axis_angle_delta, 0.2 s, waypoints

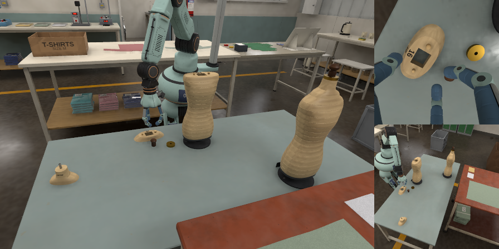R 348 -290 95, 9 2 -100, 98 16 9, 55, tips 0 -64 146, 18 11 146, -18 11 146. Base. Camera 1310 -446 635, -82 29 -49, 31 95 3

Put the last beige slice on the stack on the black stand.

position: 0.8 -1.1 -2.3; rotation: -0.19 -0.04 -0.98 2.5; gripper: 5.5; index: 0.0 0.0 0.0; middle: 0.0 0.0 0.0
